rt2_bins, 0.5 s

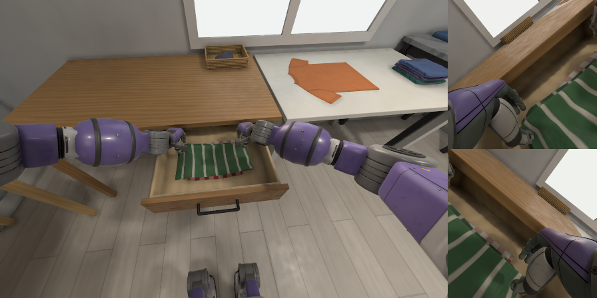R 598 -137 724, 11 0 -99, 98 14 11, 41, tips 15 19 125, 21 75 126, 4 75 125, -13 75 121. L 597 139 725, 11 0 -99, -98 14 -11, 41, tips 15 -19 124, 21 -74 126, 4 -74 125, -13 -75 121. Base. Head -6 54. Camera 172 -8 1261, 59 -6 -81, -10 -99 0

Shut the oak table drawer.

0 131 128 150 129 110 128 149 128 128 128 128 128 128 128 128 128 128 128 128 130 128 149 129 111 128 148 128 127 128 128 128 128 128 128 128 128 128 128 128 128 128 128 128
